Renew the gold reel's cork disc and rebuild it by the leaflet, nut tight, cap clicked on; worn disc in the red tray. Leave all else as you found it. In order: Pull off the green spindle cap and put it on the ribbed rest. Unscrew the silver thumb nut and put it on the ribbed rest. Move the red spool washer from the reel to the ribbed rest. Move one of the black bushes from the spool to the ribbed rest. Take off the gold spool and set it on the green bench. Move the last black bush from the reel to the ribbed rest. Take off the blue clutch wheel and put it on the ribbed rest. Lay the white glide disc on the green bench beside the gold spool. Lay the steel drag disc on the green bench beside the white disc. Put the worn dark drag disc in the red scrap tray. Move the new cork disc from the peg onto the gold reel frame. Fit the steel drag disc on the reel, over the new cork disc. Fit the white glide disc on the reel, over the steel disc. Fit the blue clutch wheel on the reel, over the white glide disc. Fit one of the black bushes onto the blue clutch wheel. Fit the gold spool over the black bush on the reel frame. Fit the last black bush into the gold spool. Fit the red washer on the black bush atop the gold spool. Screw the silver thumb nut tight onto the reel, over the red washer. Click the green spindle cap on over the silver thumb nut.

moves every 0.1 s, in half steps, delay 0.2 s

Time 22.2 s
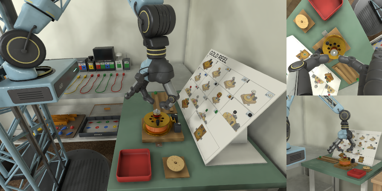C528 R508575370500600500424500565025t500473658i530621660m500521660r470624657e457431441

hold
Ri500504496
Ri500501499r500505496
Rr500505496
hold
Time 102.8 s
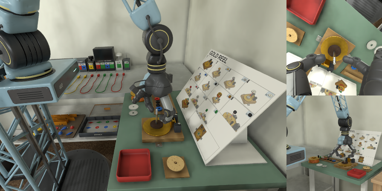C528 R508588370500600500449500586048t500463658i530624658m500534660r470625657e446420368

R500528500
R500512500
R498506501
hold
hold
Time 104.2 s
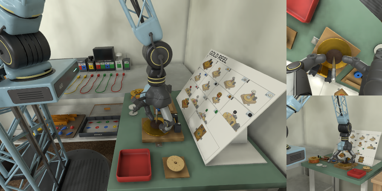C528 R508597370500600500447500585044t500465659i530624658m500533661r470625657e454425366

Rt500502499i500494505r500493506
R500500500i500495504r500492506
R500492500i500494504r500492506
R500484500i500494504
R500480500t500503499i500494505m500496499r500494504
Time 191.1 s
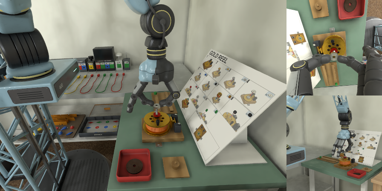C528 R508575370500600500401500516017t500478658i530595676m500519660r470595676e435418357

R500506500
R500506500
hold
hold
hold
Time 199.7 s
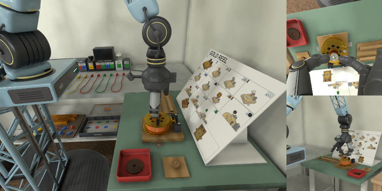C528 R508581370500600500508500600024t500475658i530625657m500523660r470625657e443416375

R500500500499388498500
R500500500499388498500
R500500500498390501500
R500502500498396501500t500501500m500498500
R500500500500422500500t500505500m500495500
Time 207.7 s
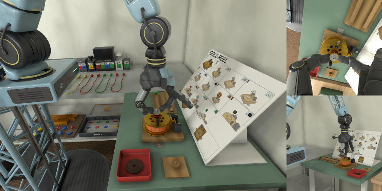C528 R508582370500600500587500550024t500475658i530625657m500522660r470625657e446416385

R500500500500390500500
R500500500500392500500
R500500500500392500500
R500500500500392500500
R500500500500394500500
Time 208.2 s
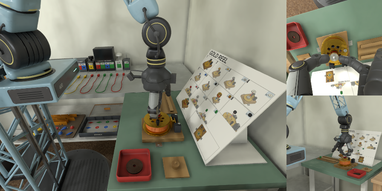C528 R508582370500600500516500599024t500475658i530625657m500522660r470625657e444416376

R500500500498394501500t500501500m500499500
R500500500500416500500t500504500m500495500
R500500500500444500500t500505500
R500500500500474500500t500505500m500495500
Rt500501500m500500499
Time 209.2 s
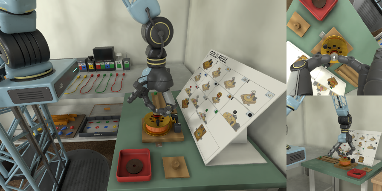C528 R508582370500600500431500572018t500478658i530621660m500520660r470620661e441418364

R500502500500588500500i500492506r500492506
R500502500502606499500i500492505r500492506e511492550
R500500500502610499500i500492505r500492505
R498500501502610499500i500493505r500493504
R498502501501608502500i500492504r500497502
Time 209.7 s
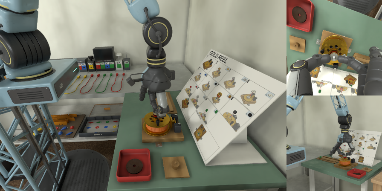C528 R508582370501600500494500600018t500478658i530608670m500519661r470610669e443417373

R498502501501608502500i500494503r500495502
R498502501500608500500i500499500r500495503
R498502501500608500500i500497501r500496502
R498502501502608499500i500495502r500496502
R498502501502608499500
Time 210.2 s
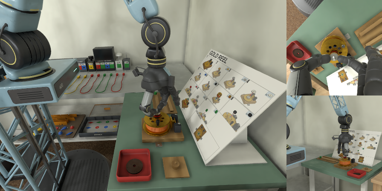C528 R508582370500600500578500562018t500478658i530602673m500520661r470602674e446416384

R498502501500608500500i500495502
R498502501500610500500r500497501
R498502501500612500500
R498502501500612500500
R498502501500610500500r500498501
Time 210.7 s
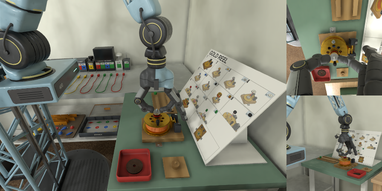C528 R508582370500600500598500480018t500478658i530595676m500520661r470598675e447416392

R498502501502608499500
R498502501502608499500
R500502500500608500500
R500502500500608500500
R500502500500608500500
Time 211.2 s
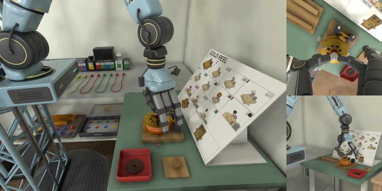C528 R508582370500600500530500405018t500478658i530595676m500520661r470595676e451418405

R500502500500608500500
R500502500500608500500
R500502500500608500500
R500502500500608500500
R500502500500608500500e519526562
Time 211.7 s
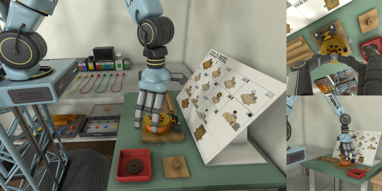C528 R508582370500600500439500421018t500478658i530595676m500519661r470595676e454422417

R500502500500602500500
R500502500500576500500
R500502500500548500500
R500502500500534500500
R500502500500530500500
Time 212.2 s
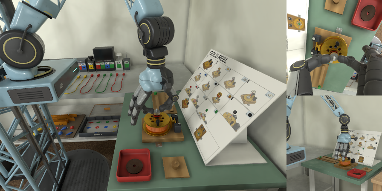C528 R508582370500600500401500483018t500478658i530595676m500519661r470595676e457427429

R500502500500528500500
R502502499500528500500
R503502501500530500500
R501502502500530500500
R501502502502530499500
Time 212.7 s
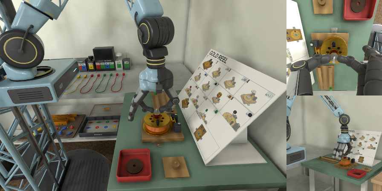C528 R508582370500600500400500509017t500478658i530595676m500518660r470595676e458429433

R503502501502530499500
R503502501501522502500
R500500500500498500500
hold
hold
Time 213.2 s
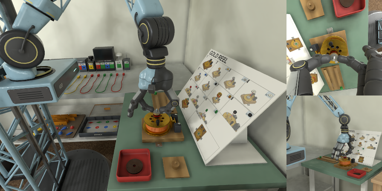C528 R508582370500600500403500526017t500478658i530595676m500519661r470595676e459430435

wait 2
Rt500516490m500475485
R501498502500500500500t500508496m500488494
Rt500499500m500499500
R500496500m500501500
R501482502t500499500
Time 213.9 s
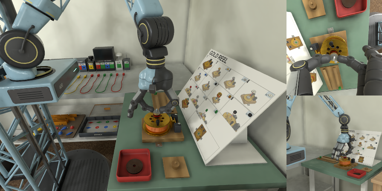C528 R508582370501600500403501524017t500478659i530595676m500518661r470595676e459430435

R502470504499500503500t500498500m500502500
R501470524499496503500t500497500i500510495m500504500r500510495
R503484547500492500500t500501500i500519489m500500499r500517491
R505498580500488500500i500520489r500519489
R505510602500486500500i500519487r500516489
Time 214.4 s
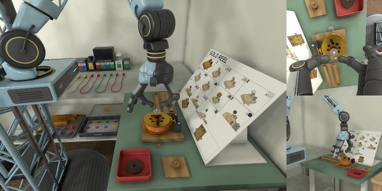C528 R508577375500600500402500521022t500476658i530603672m500521661r470603673e454427438

R508516616500486500500i500512491m500499500r500512491
R507518619500486500500i500508493r500510492
R508518616500486500500i500505496r500507494
R508520618500486500500i500503497
R508518616502486499500t500501499r500502498
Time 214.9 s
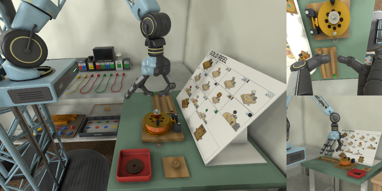C528 R510580402500600499400500509018t500478659i530623658m500519660r470622659e445428451

R508518616503484501500
R506520617503484501500
R508522616502484499500i500501500
R505526602502486499500
R505530584502488499500e493526541
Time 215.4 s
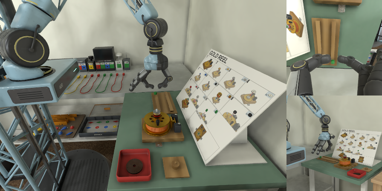C528 R512585432500600500400500496018t500479658i530625657m500519660r470624657e439432464

R504532554500492500500
R502528528
R502516508502498499500
R500508500
hold
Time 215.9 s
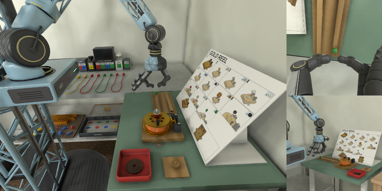C528 R513592445500600499401500490017t500479658i530625657m500519660r470624657e439437471

hold
hold
R497518495
R496532491
R496536491
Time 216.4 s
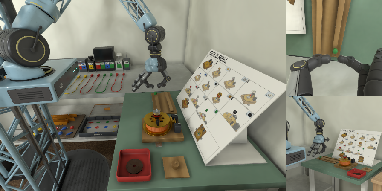C528 R513593444500600500401500489017t500479658i530625657m500519660r470624657e440437470

R499524494t500501500m500498500
R499516498500498500500t500505500m500495500
R500510500500496500500
Rm500495500
Rt500499500m500499500
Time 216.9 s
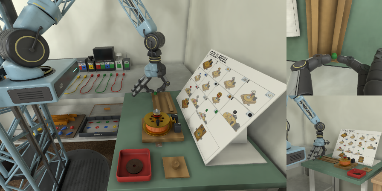C528 R512600443500600500401500489013t500481658i530625657m500517660r470624657e444440470

Rt500500499i500499501m500497498r500499501
Rt500502498i500496503m500495497r500494505
Ri500493506r500493506
Ri500493506r500492506
R500492500i500492506r500492506
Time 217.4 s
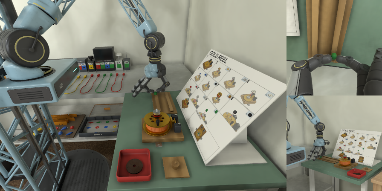C528 R512600443500600500401500488010t500481658i530621660m500515660r470620661e444440470

R499484498r500492506
R499480498t500503499i500497502r500492505
R501480497i500496503r500494504
R501474497500498500500i500495503
R500464491500496500500r500498501
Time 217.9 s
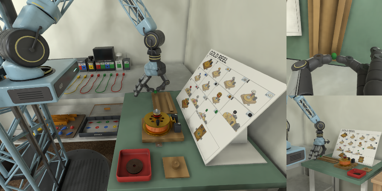C528 R512596443500600500401500488010t500481658i530613666m500515660r470608669e442438470

R497454466500494500500
R497450439500490500500i500497501
R496456413500488500500
R495466398500488500500
R496474391498488501500
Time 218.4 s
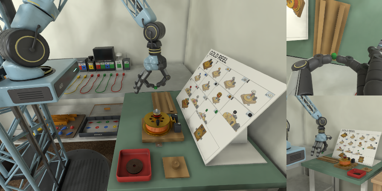C528 R511586432500600500402500481010t500482658i530606670m500515660r470606670e439430461

R495474389498488501500
R496474391498488501500
R493476390498488501500
R494478392498488501500
R494476392500488500500
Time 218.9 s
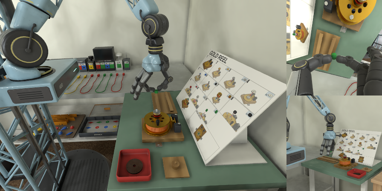C528 R510579405500600500405500470010t500482658i530606670m500515660r470606670e444424445

R494476392500488500500
R495478393500488500500
R496484404498488501500
R496490419498490501500
R496498446498494501500
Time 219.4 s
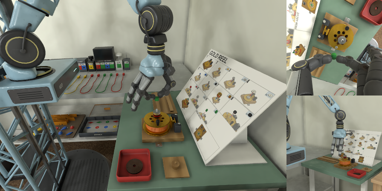C528 R509574380500600501408500461010t500482658i530606670m500515660r470606670e447421432

R498504468498496501500
R500506487
R502506495
hold
R500502500
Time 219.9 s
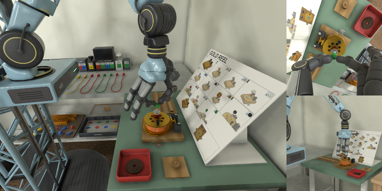C528 R508574370499600500410500456010t500482658i530606670m500515660r470606670e451421425

hold
hold
R497506499
R496510500
R497510499
R500508500
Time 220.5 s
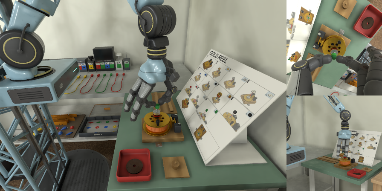C528 R508576370499600500410499457010t500482658i530606670m500515660r470606670e452422425

R500506500
R500506500
hold
hold
hold
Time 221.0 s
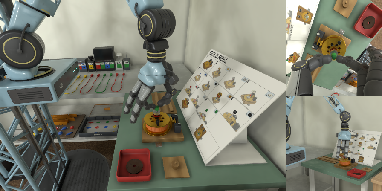C528 R508577370499600500410499457010t500482658i530606670m500515660r470606670e453422425

R500504500t500503498i500502499m500496499r500501499
R500510500i500506497r500505497
R500514500i500508495r500508495
R500512500i500508495m500495498r500508495
R500512500i500506496r500506496
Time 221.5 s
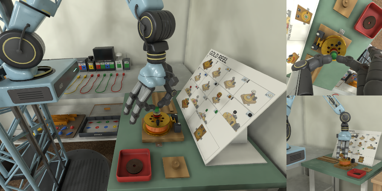C528 R508578370500600500410499457010t500482657i530610668m500515660r470610668e454423425

R500516500
R500520500r500503498
R498522501
R498522501500500500500t500503501i500501499
hold
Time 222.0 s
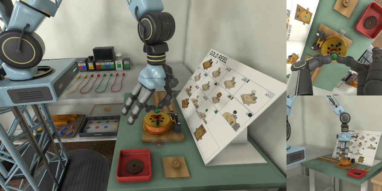C528 R508579370500600500410500457011t500481655i530616664m500516657r470617663e454423425

hold
R500512500
R500506500
R500500500
R500496500t500502500m500496500
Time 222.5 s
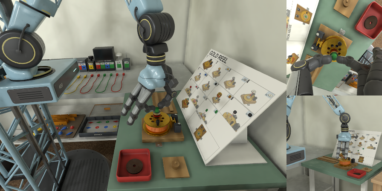C528 R508579370500600500410500457011t500482656i530617663m500516658r470618663e454423424

R500496500t500501499m500498499e501500506
Rt500499498m500500498e501500506
Rm500501498
R500494500t500498499m500502499
R500480500m500502500
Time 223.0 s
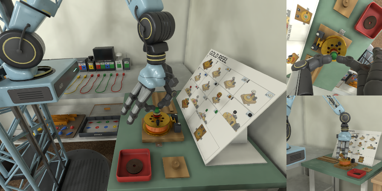C528 R508579370500600500410500457011t500481657i530617663m500516658r470618663e454423425

R498464501i500502498m500502501r500502498
R498438501t500495501i500505496m500506501r500504496
R500420500t500491501i500506495m500509501r500506495
R500414500t500488502i500505496m500512501
R499420498i500503497m500509501
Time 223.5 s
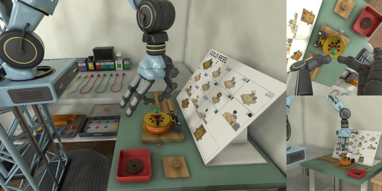C528 R508569370500600500410500457018t500478657i530620661m500520659r470620661e449420426

R499442498r500501499
R500464500t500497500r500501499
R502484499i500501499
R500492500
Ri500501500
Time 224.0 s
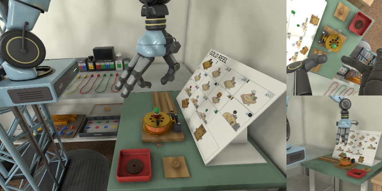C528 R508554370500600500410500457039t500468658i530624657m500530660r470624657e436413425

hold
hold
hold
hold
hold
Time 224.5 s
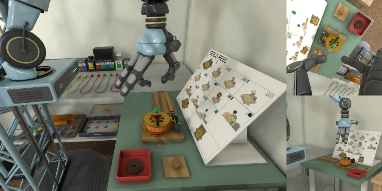C528 R508554370500600500410500457039t500467658i530625657m500530660r470624657e436413425

hold
hold
hold
hold
hold
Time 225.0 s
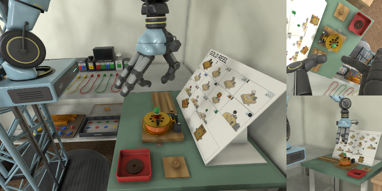C528 R508554370500600500410500457039t500467658i530625657m500530660r470624657e436413425

hold
hold
hold
hold
hold
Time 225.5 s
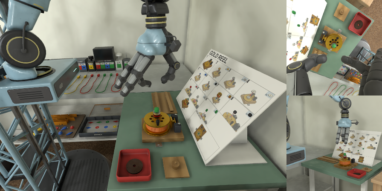C528 R508554370500600500410500457039t500467658i530625657m500530660r470624657e436413425

done
